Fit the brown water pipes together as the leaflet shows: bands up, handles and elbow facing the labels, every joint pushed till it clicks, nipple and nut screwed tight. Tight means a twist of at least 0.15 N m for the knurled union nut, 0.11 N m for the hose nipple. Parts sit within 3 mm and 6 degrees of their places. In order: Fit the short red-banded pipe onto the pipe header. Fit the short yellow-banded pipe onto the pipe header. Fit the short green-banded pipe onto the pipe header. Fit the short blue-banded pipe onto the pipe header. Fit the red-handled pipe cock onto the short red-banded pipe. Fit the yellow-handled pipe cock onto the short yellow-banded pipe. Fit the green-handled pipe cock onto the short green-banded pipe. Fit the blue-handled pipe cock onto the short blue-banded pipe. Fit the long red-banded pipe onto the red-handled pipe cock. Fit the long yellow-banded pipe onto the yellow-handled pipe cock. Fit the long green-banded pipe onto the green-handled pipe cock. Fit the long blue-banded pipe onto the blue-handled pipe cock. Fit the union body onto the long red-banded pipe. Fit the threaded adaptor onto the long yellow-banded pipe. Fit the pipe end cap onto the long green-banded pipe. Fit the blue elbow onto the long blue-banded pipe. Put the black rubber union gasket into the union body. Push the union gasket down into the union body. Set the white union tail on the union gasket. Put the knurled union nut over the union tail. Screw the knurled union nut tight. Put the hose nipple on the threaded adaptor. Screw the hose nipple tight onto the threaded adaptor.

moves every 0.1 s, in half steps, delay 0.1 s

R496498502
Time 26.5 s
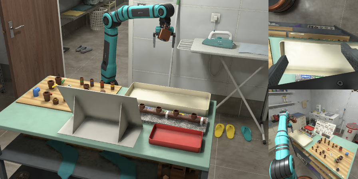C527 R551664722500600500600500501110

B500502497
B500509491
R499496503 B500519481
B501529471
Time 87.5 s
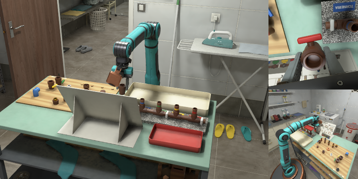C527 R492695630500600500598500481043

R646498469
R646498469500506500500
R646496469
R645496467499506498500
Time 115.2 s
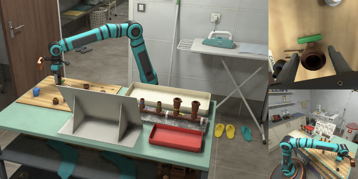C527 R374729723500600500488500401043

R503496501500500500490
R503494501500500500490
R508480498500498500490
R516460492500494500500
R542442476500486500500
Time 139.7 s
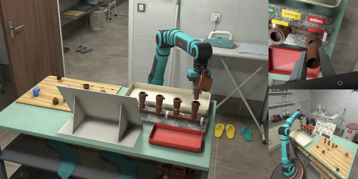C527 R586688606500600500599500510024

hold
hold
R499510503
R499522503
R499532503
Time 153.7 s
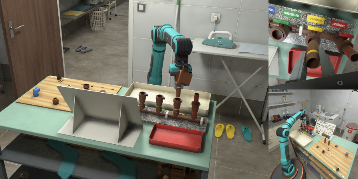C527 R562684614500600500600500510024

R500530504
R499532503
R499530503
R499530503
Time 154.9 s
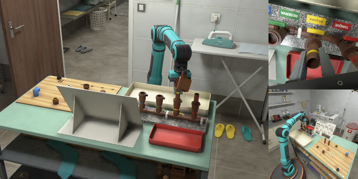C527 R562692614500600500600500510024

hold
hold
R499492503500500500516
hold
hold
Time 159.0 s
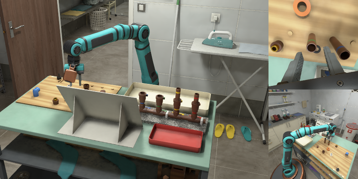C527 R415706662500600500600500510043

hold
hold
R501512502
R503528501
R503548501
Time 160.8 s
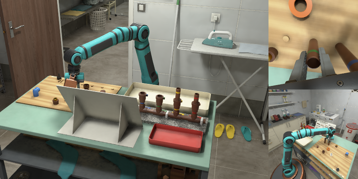C527 R414720662500600500600500510024

R529436516
R556422529
R588422540
R612430536
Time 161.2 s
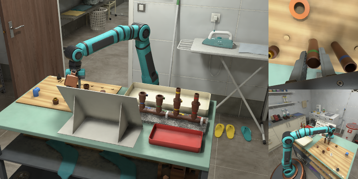C527 R419710664500600500600500510024

R627440519
R633444496
R636446474
R634448459
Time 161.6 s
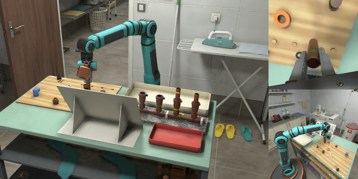C527 R439701667499600500599501510024

R633448448
R630450441
R629450437
R629452435
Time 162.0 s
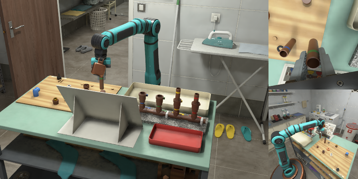C527 R460693659499600500600501510024

R628454433
R628454433
R629456435
R631460436
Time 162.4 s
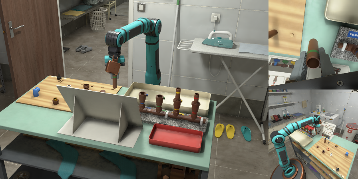C527 R480686648499600500600501510024

R632462438
R634466437
R635470439
R636474440
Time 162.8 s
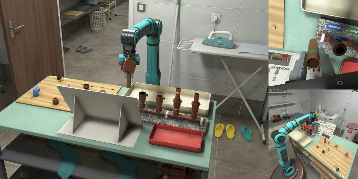C527 R501680638499600500600501510024

R637480442
R638482444
R634492446
R625500450
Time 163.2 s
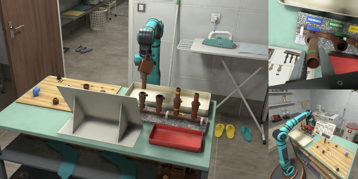C527 R522677629499600500600501510024

R598510462
R568518475
R536516488
hold
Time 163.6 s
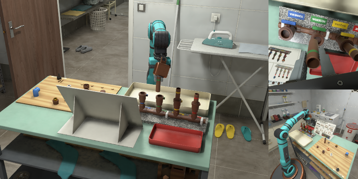C527 R538679622499600500600500510024

hold
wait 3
R499498503
R498498505
hold
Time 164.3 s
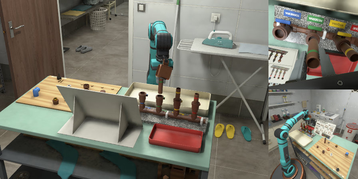C527 R539680622500600500600500510024

R498496505
hold
hold
R499510503
R499522503
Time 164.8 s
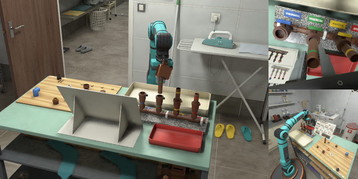C527 R539680622500600500600500510024

R499530503
R501532502
R501530502
R501530502
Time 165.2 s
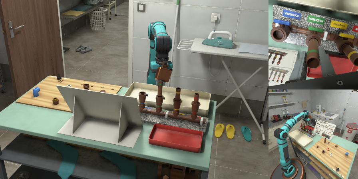C527 R539685622500600500600500510024

R499528503
R499526503
R499518503
hold
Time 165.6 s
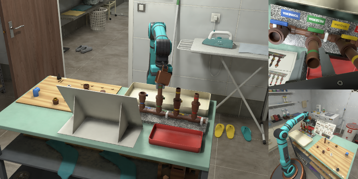C527 R539688622500600500600500510024

R500504500
R499494503
R499492503
R499492503
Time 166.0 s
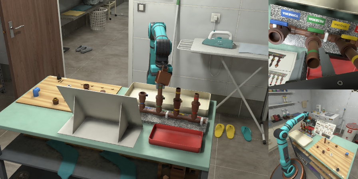C527 R539688622500600500600500510024

hold
hold
R500496504
hold
hold
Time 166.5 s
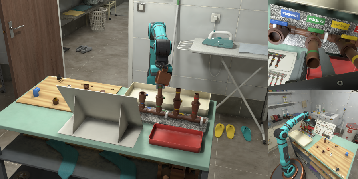C527 R539688622500600500600500510024

hold
R499496503500500500500
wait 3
R500496504500500500516
hold
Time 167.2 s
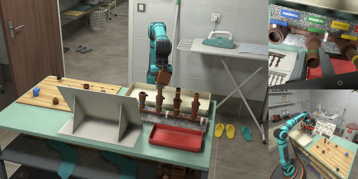C527 R539688622500600500600500510024

hold
R501498502
hold
R501486502
R499466503
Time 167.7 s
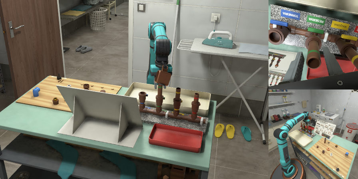C527 R539688622500600500600500510040

R497434504
R493406504
R470398511
R436410524
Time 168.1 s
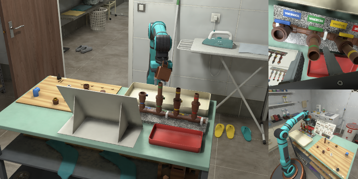C527 R538678622500600500600500510040

R401444536
R381482544500500500503
R371514547
R367530547
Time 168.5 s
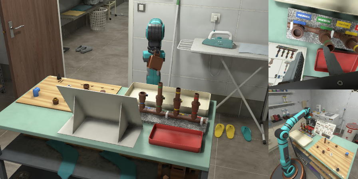C527 R523670627501600500600499510043

R367536547
R367538547
R367540547
R367540547
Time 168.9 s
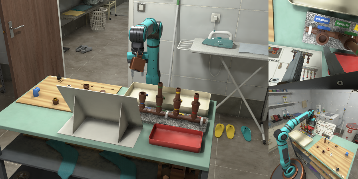C527 R502676634501600500600499510043

R366540545
R367540547
R367540547
R367540547
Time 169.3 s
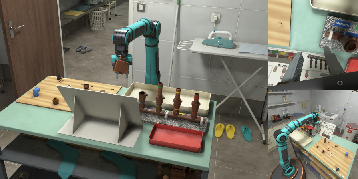C527 R481683641501600500600499510043

R367540547
R367540547
R367540547
R367540547
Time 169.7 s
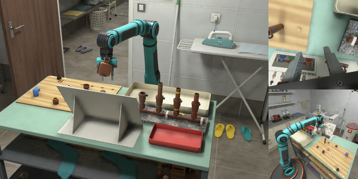C527 R459690648501600500600499510043

R370542545
R380546542
R403548535
R432546525
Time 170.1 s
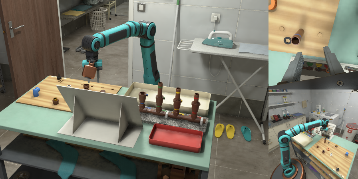C527 R439697654501600500600499510043

R463534515
hold
hold
R499500503
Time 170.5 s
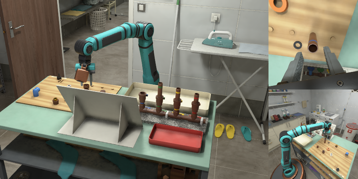C527 R432703656500600500600500510043

hold
hold
R501512502
R503528501
R504548503
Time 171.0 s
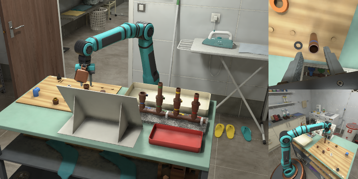C527 R432704657500600500600500510043

R502560504
R502558504
R501550502
R501530502
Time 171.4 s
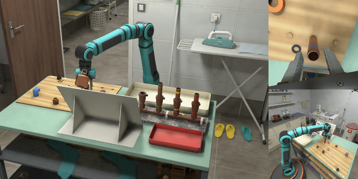C527 R432713657500600500600500510043

R501514502
hold
R501498502498500501460
R501498502500500500460
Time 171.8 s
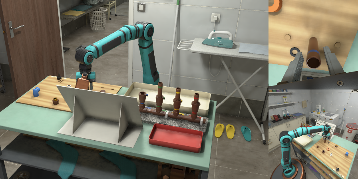C527 R432716657500600500600500510041

R501498502500500500470
hold
R501494502
R501480502
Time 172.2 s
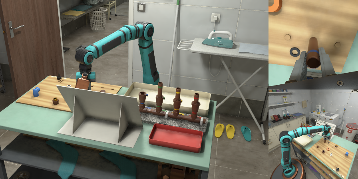C527 R432716657500600500600500510024

R506460499
R530436493
R559422483
R592420472
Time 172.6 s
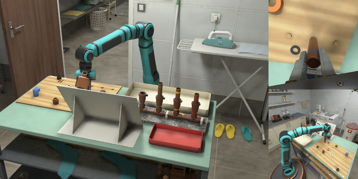C527 R434710656500600500600500510024

R613426466
R627434463
R631440461
R633442460
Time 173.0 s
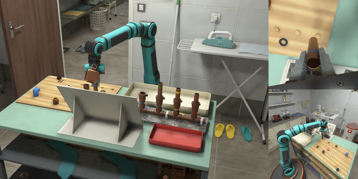C527 R452699650500600500600500510024

R633440460
R633442460
R633442460
R633442460
